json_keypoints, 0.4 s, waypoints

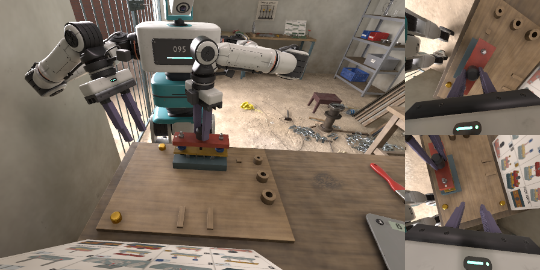R 465 -131 1065, 19 32 -93, 87 -50 1, 47. L 417 70 1022, 0 0 -100, 87 49 0, 37. Base. Camera 920 21 1390, -80 8 -60, 8 100 3
{"right": {"points": [442.4, -168.9, 1176.8, 436.3, -114.2, 1065.0, 494.3, -147.7, 1065.6]}, "left": {"points": [417.1, 69.6, 1141.7, 442.3, 83.9, 1021.7, 392.3, 55.9, 1021.6]}, "base": [0.0, 0.0, 0.000]}

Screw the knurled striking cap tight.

{"left": {"points": [417.1, 70.7, 1141.7, 447.1, 86.7, 1021.7, 387.6, 53.3, 1021.7]}, "base": [-0.1, 0.0, 0.000]}
